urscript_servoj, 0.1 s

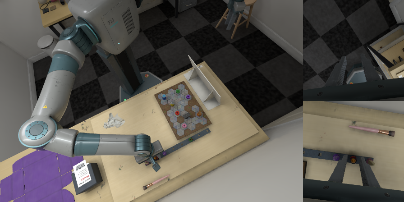R joints 99 55 -120 97 -99 62 -110, 649 -423 900, 19 -9 -98, -42 -91 0, 36. L joints 110 76 -118 102 93 -80 65, 519 537 977, 1 -1 -100, 64 -77 1, 42. Torso joints 744. Base. Camera 720 -365 1700, -34 22 -91, 77 63 -14
servoj([1.7327, 0.9608, -2.1023, 1.6913, -1.7350, 1.0819, -1.9145]) # right
rq_move(183) # right
servoj([1.9212, 1.3291, -2.0571, 1.7871, 1.6228, -1.4003, 1.1286]) # left
rq_move(171) # left
set_torso([0.744])
set_base([0.000, 0.000, 0.0000])

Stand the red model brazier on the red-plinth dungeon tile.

servoj([1.6917, 0.9487, -2.1148, 1.6713, -1.7646, 1.0366, -1.9003]) # right
servoj([1.9191, 1.3289, -2.0581, 1.7872, 1.6216, -1.3977, 1.1290]) # left
set_torso([0.745])
set_base([0.000, 0.000, 0.0002])
